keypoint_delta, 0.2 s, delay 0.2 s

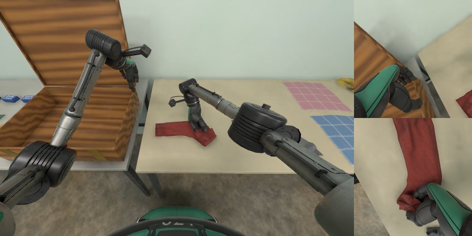R 125 512 349, 58 37 -72, -24 93 29, 22, tips 15 29 124, 21 65 125, 4 67 125, -12 65 121, -28 67 110. L -181 331 468, -1 100 0, 6 0 -100, 51, tips 15 -14 124, 21 -79 125, 4 -80 125, -12 -80 121, -27 -82 109. Base. Head 0 45. Camera 1336, 0 76 65, 100 0 0

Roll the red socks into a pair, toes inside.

R494489506498524504490528514t500499500i500502500m500503500r500501500l500501500 L500500500t500500500i500500500m500499500r500500500l500500500 B500500500
